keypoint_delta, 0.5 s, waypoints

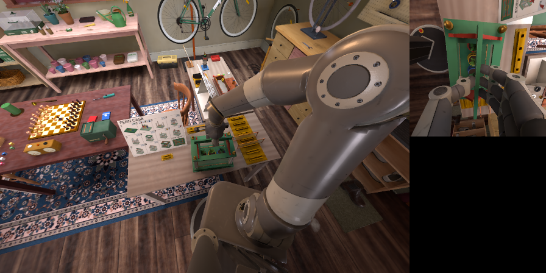R 50 673 399, 0 99 10, -13 -10 99, 3, tips 0 -15 175, 30 11 178, 0 11 178, -30 11 178. Base. Head 16 58. Camera 946, 0 85 52, 100 0 0

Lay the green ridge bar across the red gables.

R501519502497501501499502492t500522489i500489495m500489495r500488495 B500500500 E499500
